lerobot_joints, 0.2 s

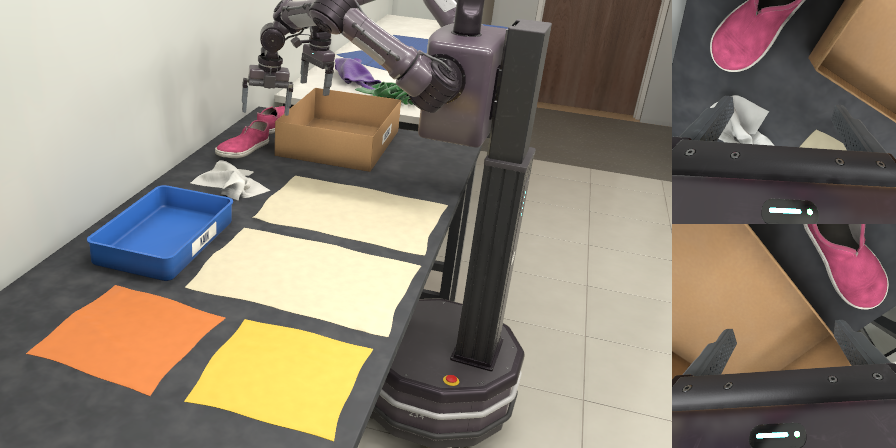R joints 130 26 -131 91 -66 31 90, 551 -174 159, 7 0 -100, 86 -50 6, 110. L joints 127 15 -129 81 -66 34 93, 577 120 160, 8 1 -100, -86 -51 -7, 110. Torso joints 635. Base. Camera -342 1964 845, 31 -84 -45, -93 -37 6
{"right_j1.pos": 130.3, "right_j2.pos": 25.7, "right_j3.pos": -131.0, "right_j4.pos": 91.1, "right_j5.pos": -66.0, "right_j6.pos": 31.3, "right_j7.pos": 90.4, "right_grip.pos": 100, "left_j1.pos": 126.5, "left_j2.pos": 15.3, "left_j3.pos": -129.3, "left_j4.pos": 81.2, "left_j5.pos": -65.6, "left_j6.pos": 34.3, "left_j7.pos": 93.2, "left_grip.pos": 100, "t1.pos": 635.0, "forward.pos": 0.0, "left.pos": 0.0, "turn_left.pos": 0.0}

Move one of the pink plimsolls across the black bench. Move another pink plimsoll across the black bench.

{"right_j1.pos": 127.0, "right_j2.pos": 23.2, "right_j3.pos": -129.7, "right_j4.pos": 84.2, "right_j5.pos": -67.2, "right_j6.pos": 31.6, "right_j7.pos": 79.6, "right_grip.pos": 100, "left_j1.pos": 124.5, "left_j2.pos": 11.7, "left_j3.pos": -129.4, "left_j4.pos": 75.7, "left_j5.pos": -65.6, "left_j6.pos": 35.3, "left_j7.pos": 84.9, "left_grip.pos": 100, "t1.pos": 635.1, "forward.pos": -0.1, "left.pos": 0.2, "turn_left.pos": 0.0}
